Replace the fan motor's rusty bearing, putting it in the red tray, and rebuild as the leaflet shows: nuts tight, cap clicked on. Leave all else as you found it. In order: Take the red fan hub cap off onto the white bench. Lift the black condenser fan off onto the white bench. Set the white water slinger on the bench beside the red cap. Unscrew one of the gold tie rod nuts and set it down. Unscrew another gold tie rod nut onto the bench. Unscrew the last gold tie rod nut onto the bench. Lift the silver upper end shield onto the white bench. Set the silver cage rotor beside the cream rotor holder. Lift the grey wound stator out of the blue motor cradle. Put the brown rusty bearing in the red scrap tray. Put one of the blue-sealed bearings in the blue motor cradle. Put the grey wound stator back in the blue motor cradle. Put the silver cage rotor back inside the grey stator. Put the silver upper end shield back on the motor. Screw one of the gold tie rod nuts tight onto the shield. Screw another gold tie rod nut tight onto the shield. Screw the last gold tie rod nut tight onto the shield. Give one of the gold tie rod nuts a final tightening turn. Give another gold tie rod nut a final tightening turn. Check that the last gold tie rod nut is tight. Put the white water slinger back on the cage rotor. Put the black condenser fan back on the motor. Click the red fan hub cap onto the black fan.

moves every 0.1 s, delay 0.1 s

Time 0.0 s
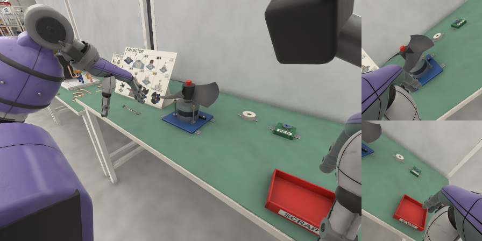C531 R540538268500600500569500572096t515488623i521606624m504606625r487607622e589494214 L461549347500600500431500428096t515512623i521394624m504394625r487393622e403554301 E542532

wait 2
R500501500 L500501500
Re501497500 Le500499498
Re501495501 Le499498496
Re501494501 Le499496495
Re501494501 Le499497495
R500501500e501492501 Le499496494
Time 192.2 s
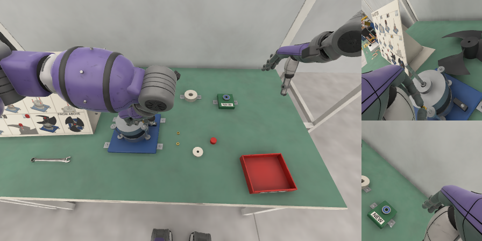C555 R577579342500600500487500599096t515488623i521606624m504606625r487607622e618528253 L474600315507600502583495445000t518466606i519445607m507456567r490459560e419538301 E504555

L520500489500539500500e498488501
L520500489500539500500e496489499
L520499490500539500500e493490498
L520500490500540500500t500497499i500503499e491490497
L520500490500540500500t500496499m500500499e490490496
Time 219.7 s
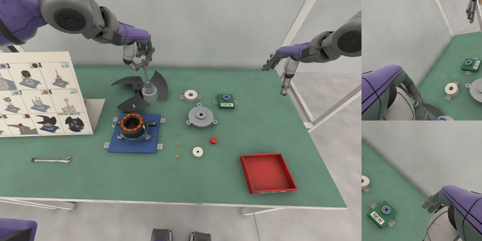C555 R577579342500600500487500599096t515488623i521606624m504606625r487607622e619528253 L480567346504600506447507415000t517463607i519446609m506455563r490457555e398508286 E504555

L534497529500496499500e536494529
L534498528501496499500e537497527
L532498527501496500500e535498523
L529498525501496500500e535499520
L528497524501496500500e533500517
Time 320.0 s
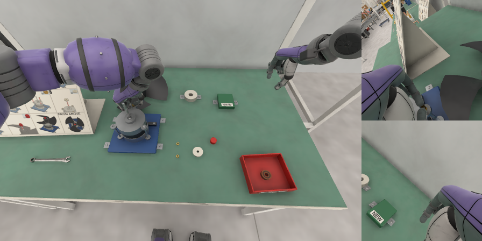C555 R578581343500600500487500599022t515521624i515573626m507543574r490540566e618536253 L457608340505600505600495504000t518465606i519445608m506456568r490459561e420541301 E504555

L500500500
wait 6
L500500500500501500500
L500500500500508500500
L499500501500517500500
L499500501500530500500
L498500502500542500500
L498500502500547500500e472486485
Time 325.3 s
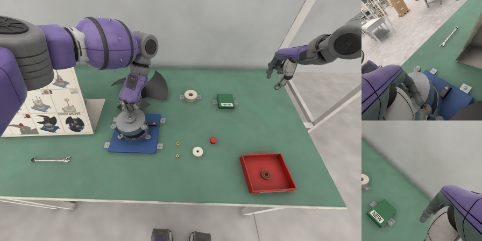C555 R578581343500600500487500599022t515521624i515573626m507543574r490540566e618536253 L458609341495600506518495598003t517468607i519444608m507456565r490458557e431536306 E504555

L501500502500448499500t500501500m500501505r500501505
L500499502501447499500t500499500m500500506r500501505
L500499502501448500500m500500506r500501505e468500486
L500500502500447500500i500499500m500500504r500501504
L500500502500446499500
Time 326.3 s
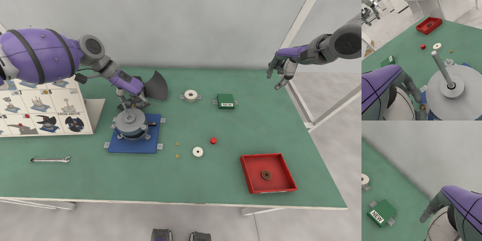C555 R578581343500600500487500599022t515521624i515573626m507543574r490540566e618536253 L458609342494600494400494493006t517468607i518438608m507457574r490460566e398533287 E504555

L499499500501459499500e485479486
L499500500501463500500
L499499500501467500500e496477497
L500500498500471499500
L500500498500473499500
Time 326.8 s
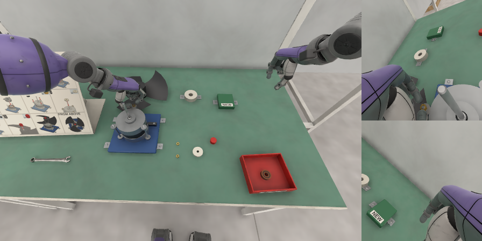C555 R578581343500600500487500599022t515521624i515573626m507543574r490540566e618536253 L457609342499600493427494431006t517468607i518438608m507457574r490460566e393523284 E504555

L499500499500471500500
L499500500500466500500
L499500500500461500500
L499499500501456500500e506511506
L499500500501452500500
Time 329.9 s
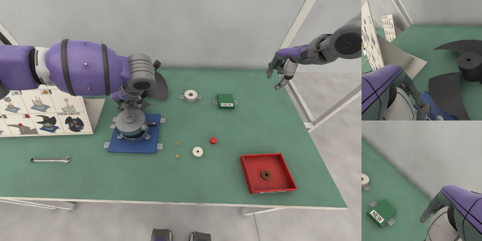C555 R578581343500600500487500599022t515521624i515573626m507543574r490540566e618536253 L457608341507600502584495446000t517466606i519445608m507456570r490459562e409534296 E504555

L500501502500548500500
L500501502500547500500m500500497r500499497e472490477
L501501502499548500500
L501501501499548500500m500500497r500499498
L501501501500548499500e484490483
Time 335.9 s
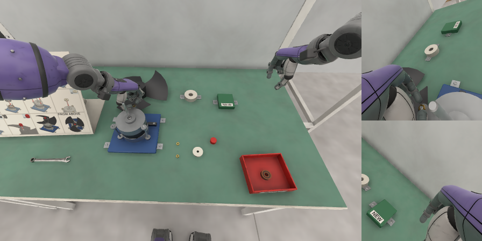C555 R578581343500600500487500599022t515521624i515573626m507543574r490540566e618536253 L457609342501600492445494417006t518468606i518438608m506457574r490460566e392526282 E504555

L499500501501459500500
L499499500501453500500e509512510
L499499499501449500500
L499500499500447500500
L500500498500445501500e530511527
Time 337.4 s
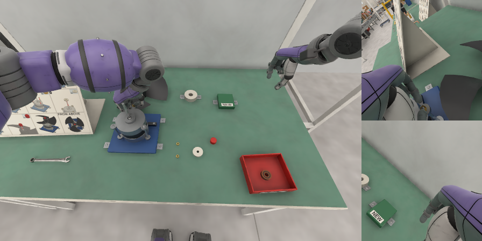C555 R578581343500600500487500599022t515521624i515573626m507543574r490540566e618536253 L457609340505600505600495504006t518468606i518438608m506457574r490460566e420541300 E504555

L500500500
Lt500498500i500503500
Lt500495500i501505500
Lt500496500i501505500
Lt500502500i501505500
L499501500500501500500i500505500
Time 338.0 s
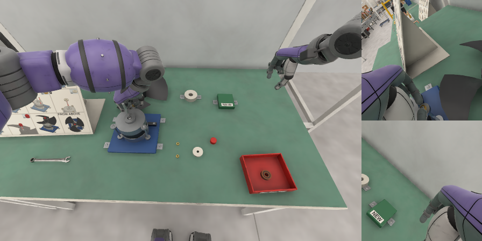C555 R578581343500600500487500599022t515521624i515573626m507543574r490540566e618536253 L457609340505600506600495504001t518466607i519443608m506457574r490460566e420541300 E504555

Li500505500
L500500500500502500500t500500499i500501500
L500500500500508500500t500497499i500502498m500500499r500500499
L500500501500517500500t501494498i501504497m500500497r500500497
L499500501500530500500i501505497m500500497
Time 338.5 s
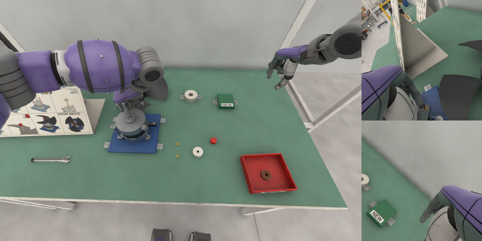C555 R578581343500600500487500599022t515521624i515573626m507543574r490540566e618536253 L457609340505600505600495495000t518466606i519445608m506457573r490460565e418541300 E504555

L499500502500541500500m500500497r500500497e477487490
L499501502500548500500i501506496m500500497r500500497
L499501502500549500500m500500497
L499501502500548500500m500500497r500500497e470488479
L500501502500548500500
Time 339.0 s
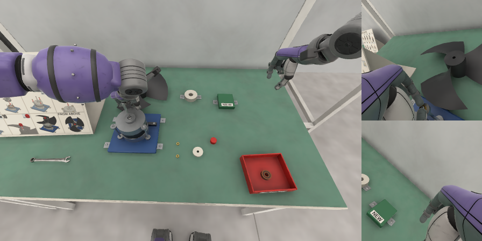C555 R578581343500600500487500599022t515521624i515573626m507543574r490540566e618536253 L457609341507600499562495422000t518466606i519445608m506457568r490459560e404535292 E504555

L500501502500548500500m500500497r500499497
L501501502500548500500
L501501502499547500500e481489482
L502501501499548500500m500499498r500499499
L502501500500543499500
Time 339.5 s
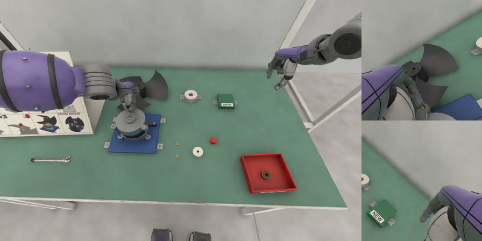C555 R578581343500600500487500599022t515521624i515573626m507543574r490540566e618536253 L457609342504600494489494401000t518465606i519445608m506457565r490458557e393529282 E504555

L502501500500539499500e500484500
L502501500500535499500
L502501500500532500500
L501501500500530500500
L501501500500530501500e502517502
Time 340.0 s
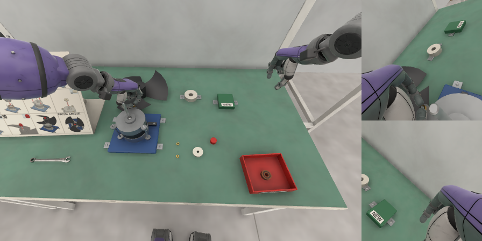C555 R578581343500600500487500599022t515521624i515573626m507543574r490540566e618536253 L457609342500600493427495432000t517465606i519445608m506456563r490458556e394524284 E504555

L501501500500534501500e502528501
L501501499500539500500
L502501499500544499500
L502501498500546500500
L502501498500549500500
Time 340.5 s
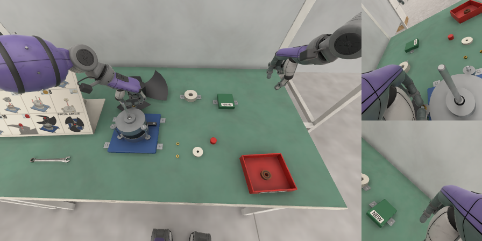C555 R578581343500600500487500599022t515521624i515573626m507543574r490540566e618536253 L458609342496600494401495488000t518465606i519445608m506456563r490458556e399535288 E504555

L501501498499549500500e535507527
L501502497499548500500
L501502497500549501500
L500502497500549501500e538502521
L500502497500549501500t500495497i501505497m500499499r500499499
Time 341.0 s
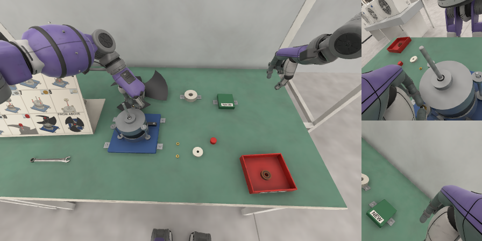C555 R578581343500600500487500599022t515521624i515573626m507543574r490540566e618536253 L459609341494600500433496574000t518466606i519445607m506456563r490458556e418538300 E504555

L499502497500549501500e533495515
L499502497500548501500
L498502498501549501500
L498501498501549501500e516493506
L498501498501544501500
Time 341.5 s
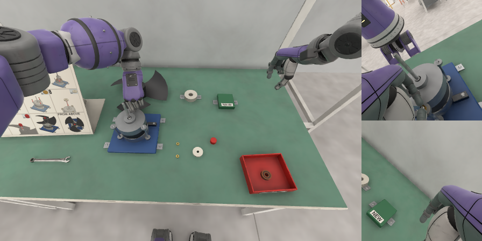C555 R578581343500600500487500599022t515521624i515573626m507543574r490540566e618536253 L458609340497600506513495599001t517466606i519445607m506455562r490457556e431535305 E504555

L498501499500535501500
L499501499500522501500
hold
hold
L500500500500500500500
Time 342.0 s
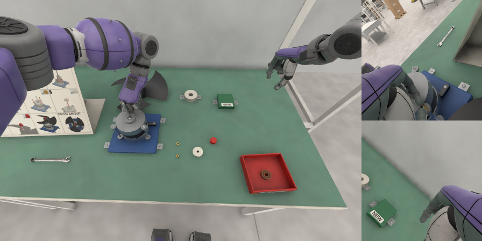C555 R578581343500600500487500599022t515521624i515573626m507543574r490540566e618536253 L458609340498600506546495589001t518466606i519445607m506455562r490457555e432534306 E504555

hold
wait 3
L500500500500500500500
hold
Li501505499
hold
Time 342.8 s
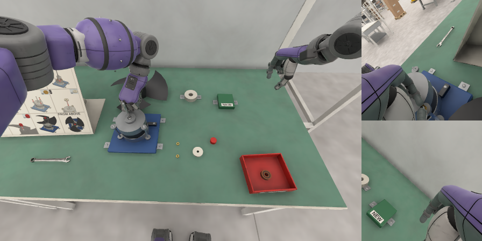C555 R578581343500600500487500599022t515521624i515573626m507543574r490540566e618536253 L458609340499600506546495588001t518466606i519445608m506455562r490457555e432534306 E504555

Lt500497498i500503499
L500501500501500501500t500499499i500500499
Lt500501500i500499500
L499501500t500502500i500498500
L500501500500492500500t500503501i499497500
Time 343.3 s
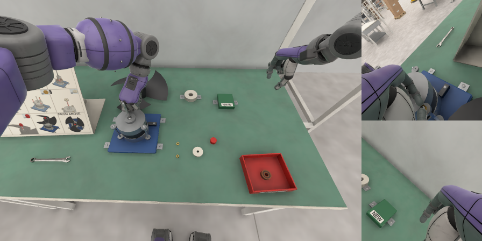C555 R578581343500600500487500599022t515521624i515573626m507543574r490540566e618536253 L458609340498600507546495588002t518467606i519444608m506455562r490457555e432534306 E504555

L501500501500472500500t500503500i499495500m500501502r500501502
L501500502500455500500t500501500i499495500m500501506r500501505
L500500502500448500500r500501505e488506495
L500501502500447500500t500499500m500500506r500501505
L500500502500447500500m500500506r500501505
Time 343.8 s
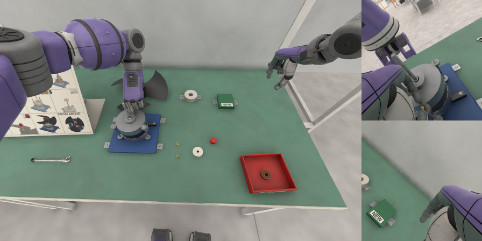C555 R578581343500600500487500599022t515521624i515573626m507543574r490540566e618536253 L459610341493600503465495593006t518468606i518438608m506456570r490459562e427537304 E504555

L500501501500447500500m500500502r500501504e465501486
L500499502500448499500m500500502r500501503
L499500502501448499500m500500502
L499500502501448499500e458495474
L498500501501448499500m500500502
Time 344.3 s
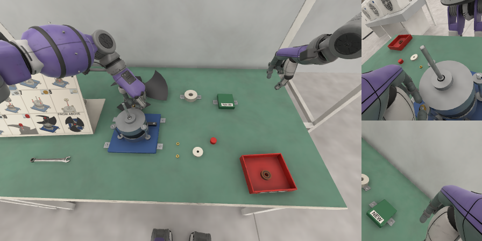C555 R578581343500600500487500599022t515521624i515573626m507543574r490540566e618536253 L458609342493600496403494526006t518468606i518438608m506456573r490460566e408537295 E504555

L498499501500446499500
L498499501501449499500e470487474
L499499500501455499500e479481481
L499500500501460500500
L499501499501465500500
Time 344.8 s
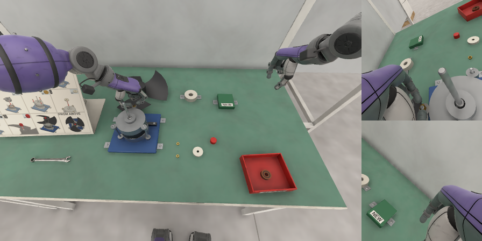C555 R578581343500600500487500599022t515521624i515573626m507543574r490540566e618536253 L457610342497600492416494446006t518468606i518438608m507456574r490460566e394529284 E504555

L500500499501469499500e497480498
L500499499500471499500
L500499499499471499500
L499500499500467500500
L499500499500462500500
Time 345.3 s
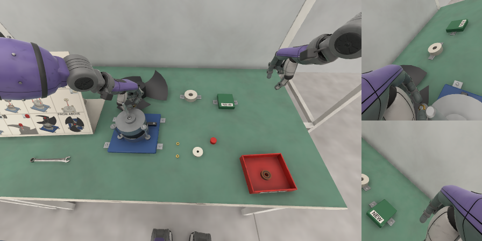C555 R578581343500600500487500599022t515521624i515573626m507543574r490540566e618536253 L457609341502600492451494413006t518468606i518438608m507456574r490460566e392525282 E504555

L498500500501458500500
L498500500501453500500e510512510
L499500499501449500500
L500499499500447500500
L500501498499446501500e531511527
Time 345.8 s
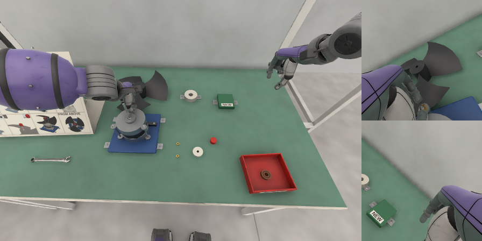C555 R578581343500600500487500599022t515521624i515573626m507543574r490540566e618536253 L457609341508600498542494409006t518468606i518438608m507456574r490460566e398532288 E504555

L500501498499446501500
L501500498500446501500e536511526
L502501497499446501500
L502500497499448501500
L502500497499455501500e528511513
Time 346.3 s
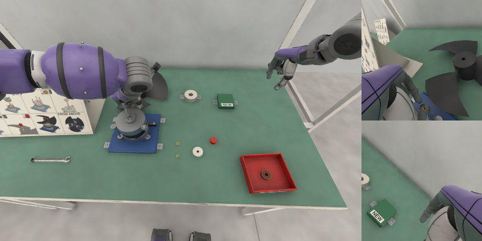C555 R578581343500600500487500599022t515521624i515573626m507543574r490540566e618536253 L457609341507600504596495472006t518468606i518438608m507456574r490460566e415538299 E504555

L502501498499466500500
L501500499499482500500
L500501499499493500500
hold
hold
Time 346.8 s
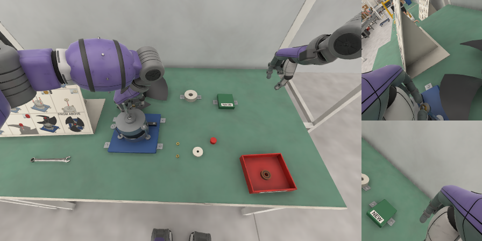C555 R578581343500600500487500599022t515521624i515573626m507543574r490540566e618536253 L457609340505600505600495504006t518468606i518438608m507456574r490460566e420540301 E504555

Lt500497500i500503500
L500500500500501500500t500495500i501505500
hold
Lt500501500i501505500
Lt500503500i500505500
L499501501500502500500i500505500
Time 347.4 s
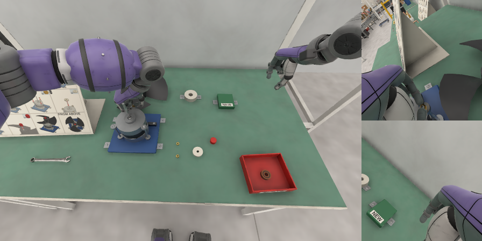C555 R578581343500600500487500599022t515521624i515573626m507543574r490540566e618536253 L457609340505600505600495503001t518466607i519445608m507456574r490460566e420540301 E504555

L500500501500509500500t500499499i500501499
L500500500500517500500t500495498i500502498m500500498r500500498
L500500501500530500500m500500497r500500497e484490494
L499501501500541500500t500495499i501504498m500500497r500500497
L499501502500547500500t501495498i501505497m500500497r500500497
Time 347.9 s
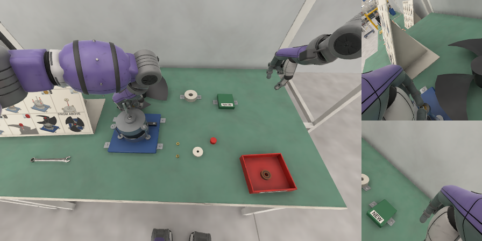C555 R578581343500600500487500599022t515521624i515573626m507543574r490540566e618536253 L457609341506600503596495471000t517465606i519445608m507456572r490460563e414537298 E504555

L499501502500548500500t501494498i501506497m500500497r500500497e470488482
L500501502500548500500i501507497m500500497r500500497
L500501502500548500500
L500501502500547500500m500500497r500499497e473490477
L501501502500547500500
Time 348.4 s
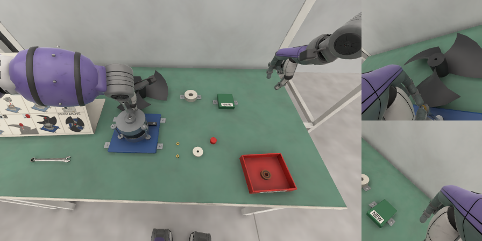C555 R578581343500600500487500599022t515521624i515573626m507543574r490540566e618536253 L457609342506600497532495405000t517465606i519445608m507456567r490459559e399532288 E504555

L501501501500549500500m500500497
L502502501499548499500t502494497m500500497r500499499e486488486
L502502500499544499500
L502502499500538500500e501483502
L502502499500534500500m500499499r499499499
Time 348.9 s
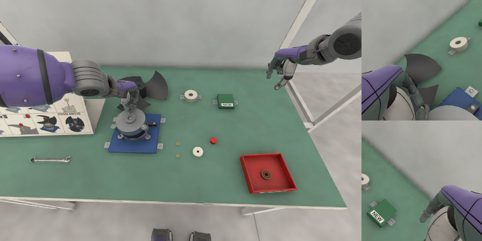C555 R578581343500600500487500599022t515521624i515573626m507543574r490540566e618536253 L457609342503600493459495409000t517465606i519445608m507456563r490458557e393525283 E504555

L501501500500531500500
L501501500500527500500e503504503
L501502500499526500500e499519499
L502502499499531500500e500529500
L502502499500537500500e506530505
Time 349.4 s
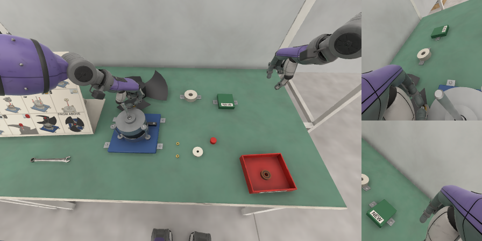C555 R578581343500600500487500599022t515521624i515573626m507543574r490540566e618536253 L458609342498600493415495447000t517465606i519445608m507455563r489457556e394528284 E504555

L502502499500543500500
L502502498499546500500
L502502498499548500500
L502502497499549500500
L501502497500549500500e536505526
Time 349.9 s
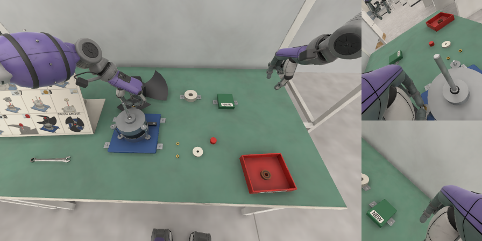C555 R578581343500600500487500599022t515521624i515573626m507543574r490540566e618536253 L458609342494600497403495526000t517466606i519445608m507455563r489457556e405537293 E504555

L501502497500549501500
L501502497500550501500
L500502497499548501500
L500502497499548501500e535496517
L499502497500548502500
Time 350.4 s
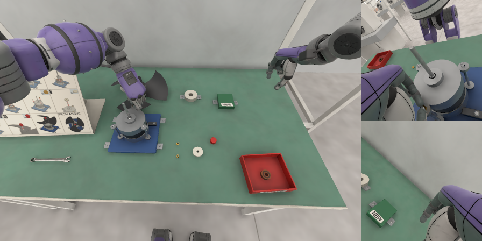C555 R578581343500600500487500599022t515521624i515573626m507543574r490540566e618536253 L459609341494600502449495586000t517466606i519445608m507455563r489457556e424538303 E504555

L499502497500549502500
L499502498500549501500e519494507
L498502498500546501500
L498501498500538502500
L498501499500527502500
